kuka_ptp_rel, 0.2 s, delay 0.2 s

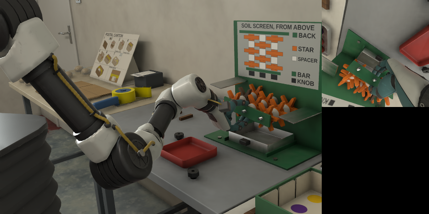R joints 10 27 93 -3 -57 -134, 548 -508 124, 82 -57 -1, 6 10 -99, 33, tips 15 23 124, 24 71 125, 6 71 125, -10 40 65, -21 39 59. Torso joints 365. Base. Camera -494 -660 480, 89 35 -30, 34 -94 -8

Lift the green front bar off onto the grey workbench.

PTP_REL {A1 -2.16, A2 -0.11, A3 3.10, A4 -0.55, A5 -1.28, A6 1.48}
GRIP(15.9)
SET_thumb({thumb_x 0.1, thumb_y 1.1, thumb_z -0.3})
SET_index({index_x -0.1, index_y -2.8, index_z -0.4})
SET_middle({middle_x -0.6, middle_y -1.7, middle_z -0.6})
SET_ring({ring_x 0.1, ring_y -0.1, ring_z -2.9})
SET_little({little_x 0.8, little_y 0.0, little_z -1.3})
